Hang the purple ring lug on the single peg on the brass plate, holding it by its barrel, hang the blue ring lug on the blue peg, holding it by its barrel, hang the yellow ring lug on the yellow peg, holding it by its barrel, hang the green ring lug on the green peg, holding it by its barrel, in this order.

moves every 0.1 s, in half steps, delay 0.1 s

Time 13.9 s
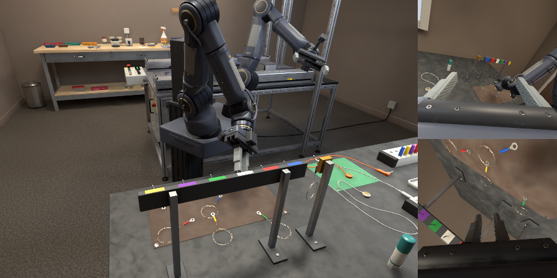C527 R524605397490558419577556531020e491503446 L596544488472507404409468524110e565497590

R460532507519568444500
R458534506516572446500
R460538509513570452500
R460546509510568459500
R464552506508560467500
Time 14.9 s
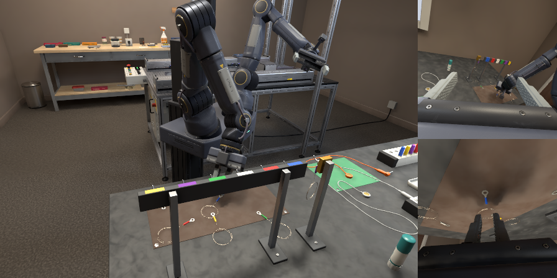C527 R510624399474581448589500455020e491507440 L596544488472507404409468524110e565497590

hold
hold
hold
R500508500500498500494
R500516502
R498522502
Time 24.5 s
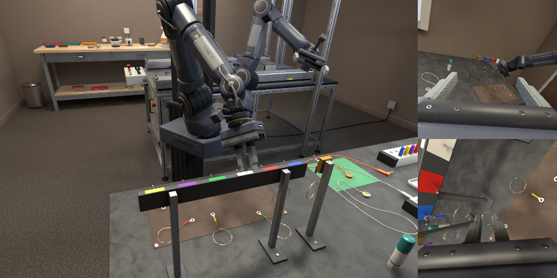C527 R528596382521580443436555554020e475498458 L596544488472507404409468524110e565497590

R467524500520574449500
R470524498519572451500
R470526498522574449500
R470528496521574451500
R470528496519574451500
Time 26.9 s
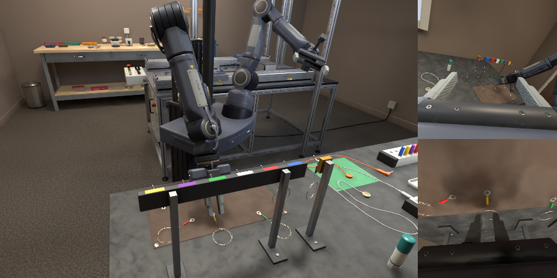C527 R509624377518583448594500533020e473508439 L596544488472507404409468524110e565497590

hold
R500506502498504500494
R501514504498506500500
R501522504500508500500
R501524504500506500500
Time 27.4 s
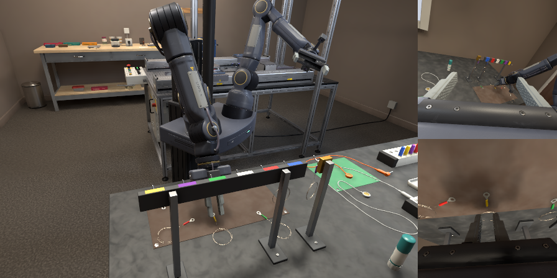C527 R509626377517583446595500530020e473510437 L596544488472507404409468524110e565497590

R501522504500504498500
R499514504
R500508502500502500500
hold
R500500502
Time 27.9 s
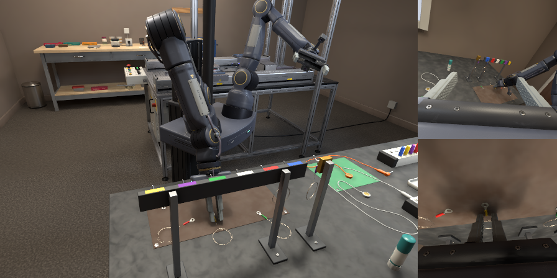C527 R509631378515583446596500527014e472513433 L596544488472507404409468524110e565497590

hold
R497498504500500500486
hold
R500498502
hold
hold
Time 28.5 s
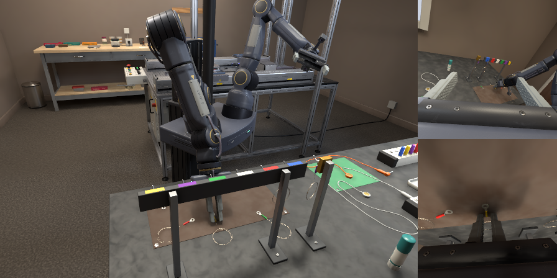C527 R509631378515583446596500527004e472513433 L596544488472507404409468524110e565497590

hold
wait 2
R498480502
R494460501500500498500
R486438499501510494500
R476428496502520488500
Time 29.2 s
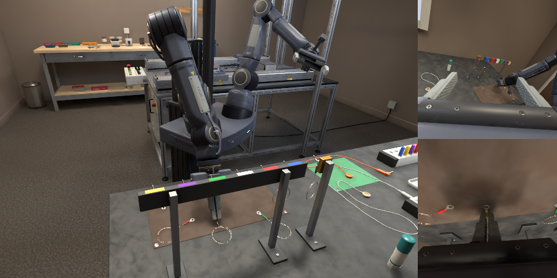C527 R509626378515583446597499526003e473508440 L596544488472507404409468524110e565497590

R477434494504530480500
R477448494503538474500
R477458494504544470500
R473460493506550467500
R467456490508562459500
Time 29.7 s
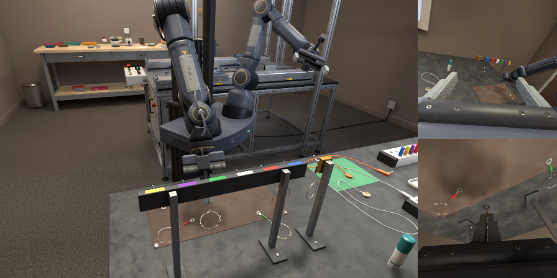C527 R503612376515582444598481499003e473502450 L596544488472507404409468524110e565497590

R465458489509566453500
R465460489508570449500
R467464490508570449500
R470468488508570449500
R470468488508570447500
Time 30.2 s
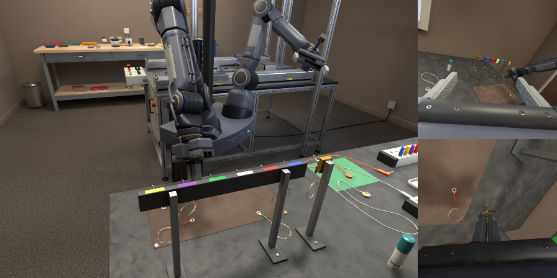C527 R495602373515579441565448445003e470499459 L596544488472507404409468524110e565497590

R470472488508568447500
R470472488508568449500
R468474486508568447500
R468474486506568444500
R470474484506568444500
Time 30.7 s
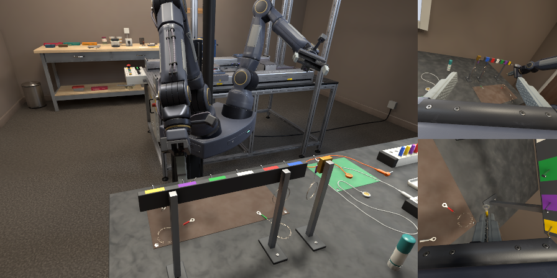C527 R486594369514577438484440422003e470497464 L596544488472507404409468524110e565497590

R470476484506566446500
R471476482506566444500
R469476480507566442500
R470476478507564442500
R471478470506560446500
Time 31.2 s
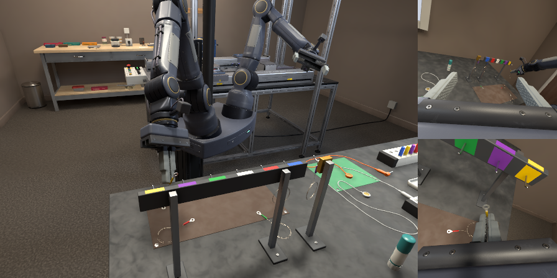C527 R479589364514574434423466446003e470497465 L596544488472507404409468524110e565497590

R471478462505554450500
R479482459504538466500
R493488462501518484500
R501492474
R500496488
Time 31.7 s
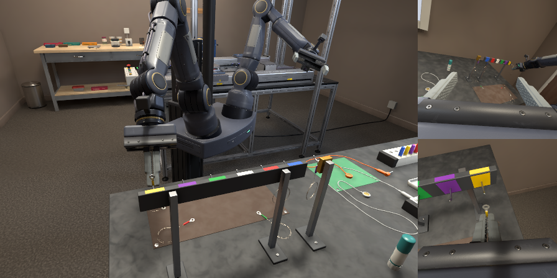C527 R474584354513572432402500481003e470499460 L596544488472507404409468524110e565497590

hold
hold
R500496500500500500500
R503496496
R504498491
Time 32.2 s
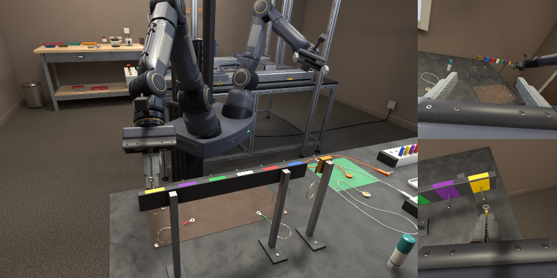C527 R474584353513572432402500481003e470499458 L596544488472507404409468524110e565497590

R504500489
R504502489
R503502493
R501502492
R501504494
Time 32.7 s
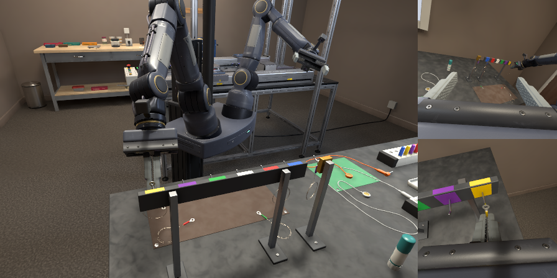C527 R475584349513572432402500481003e469500455 L596544488472507404409468524110e565497590

R503504494
R503504493
R503502493
R503500493
R501500492
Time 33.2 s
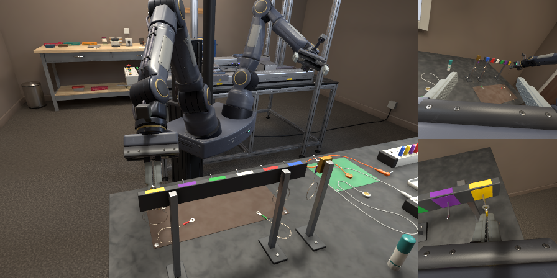C527 R476586347513572432402500481003e469501453 L596544488472507404409468524110e565497590

R503500493
R503500493
hold
hold
hold
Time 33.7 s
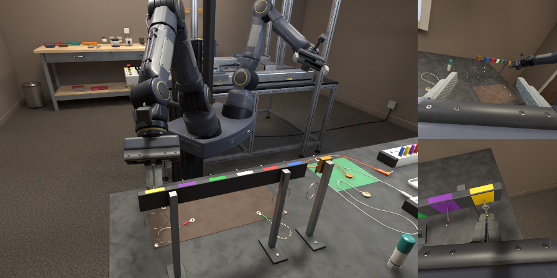C527 R477586345513572432402500481003e470502451 L596544488472507404409468524110e565497590

R500496502500500500517
hold
hold
hold
hold
hold
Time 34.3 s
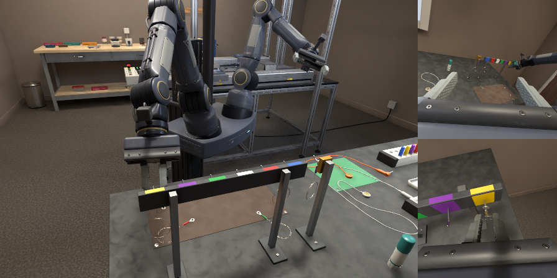C527 R477586345513572432402500481020e470502451 L596544488472507404409468524110e565497590

hold
R496500520
R498502540500498502500
R514506558498486512500
R533512563498470524500
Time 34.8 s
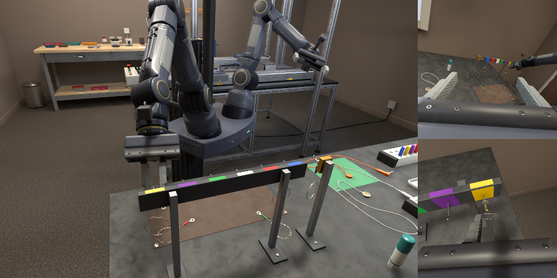C527 R477586349513572432402499480020e469501454 L596544488472507404409468524110e565497590

R546518559497452538500
R555520551495438548500
R557520541492432553500
R556520535490430553500
R553518530490430551500
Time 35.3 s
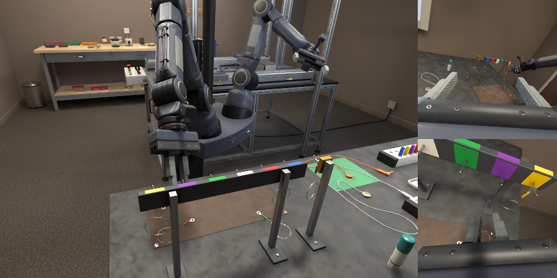C527 R488591362517574435426466442020e470498461 L596544488472507404409468524110e565497590

R554518526491430549500
R556518527491430549500
R554520524489430549500
R554520524487428546500
R553520522488430544500
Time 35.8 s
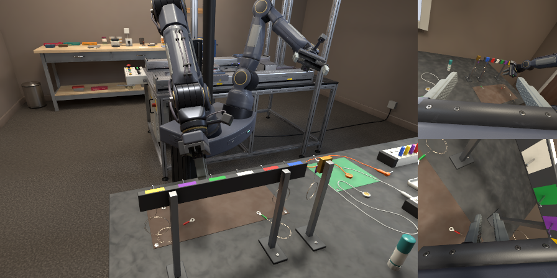C527 R504597370522578441503439421020e471499458 L596544488472507404409468524110e565497590

R555520521486428544500
R555522521484428544500
R553522520484428544500e503510472
R553522520484428542500
R552524518482428541500
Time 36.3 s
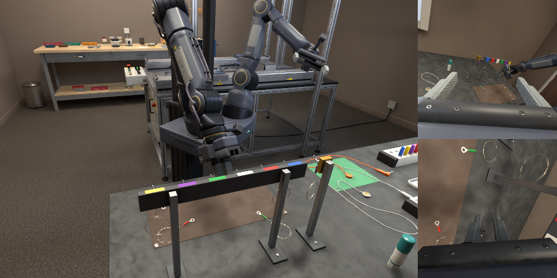C527 R519603375527580447571446455020e472501452 L596544488472507404409468524110e565497590

R557526519480424539500
R557528519480424539500
R556530517478426539500
R558534517479428537500
R558538517479428535500e527524456
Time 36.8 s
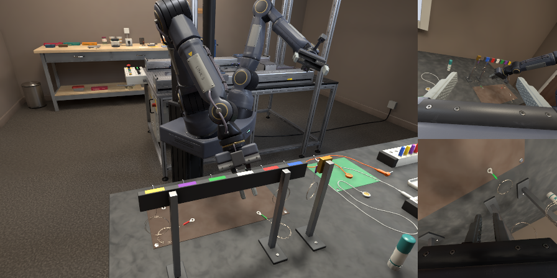C527 R532610378532582452595472515020e476504445 L596544488472507404409468524110e565497590

R554544516480436531500e529528455
R548548513483448523500e535528456
R535544511492470513500
R517532505497488504500
R506518503
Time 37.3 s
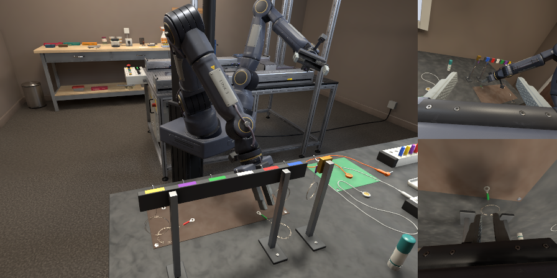C527 R545621382535583457578499562020e484511434 L596544488472507404409468524110e565497590

R500506502498500500500
R498502502
hold
hold
hold
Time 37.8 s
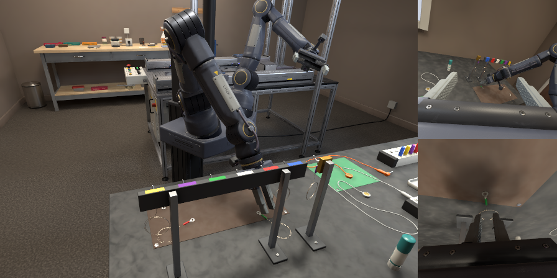C527 R546624382535583456578500563020e484513431 L596544488472507404409468524110e565497590

R500506502500500500494
R500516502
R500524502
R500524500
R500520502
R500514502
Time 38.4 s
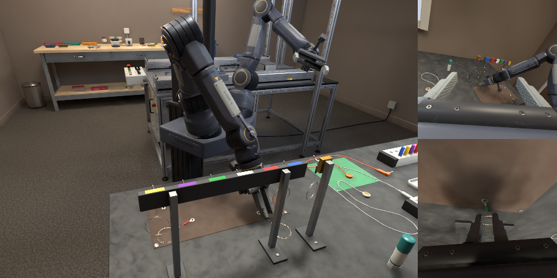C527 R546629382535583457578500563014e483517427 L596544488472507404409468524110e565497590

R500506502
R500504502
hold
hold
hold
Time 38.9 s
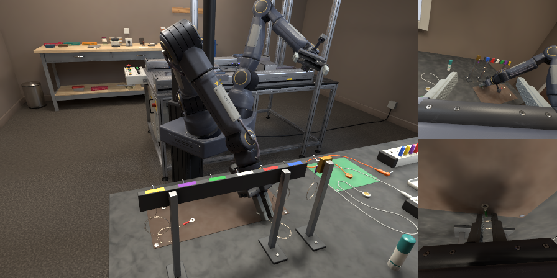C527 R546631382535583456578500563014e482519425 L596544488472507404409468524110e565497590

R500498500500500500486
hold
hold
hold
hold
